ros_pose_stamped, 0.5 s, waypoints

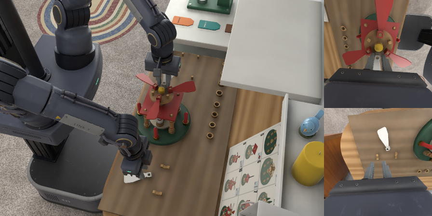R 474 -293 155, 13 0 -99, 0 100 0, 22. L 461 26 203, 0 0 -100, -100 1 0, 20. Base. Camera 672 -711 1106, -17 56 -81, 97 25 -3
right_pose: {position: {x: 0.4743, y: -0.2927, z: 0.1554}, orientation: {x: -0.002, y: 0.998, z: 0.002, w: 0.067}}
right_gripper: {position: 0.0225}
left_pose: {position: {x: 0.4608, y: 0.0264, z: 0.2027}, orientation: {x: -0.702, y: 0.712, z: -0.003, w: 0.000}}
left_gripper: {position: 0.0205}
base: {forward: 0.0000, left: 0.0000, turn_left: 0.000}

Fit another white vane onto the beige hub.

right_pose: {position: {x: 0.4729, y: -0.2682, z: 0.0994}, orientation: {x: -0.142, y: 0.977, z: 0.158, w: 0.032}}
left_pose: {position: {x: 0.4511, y: 0.0770, z: 0.2300}, orientation: {x: -0.585, y: 0.811, z: -0.008, w: 0.013}}
base: {forward: -0.0001, left: 0.0000, turn_left: 0.000}
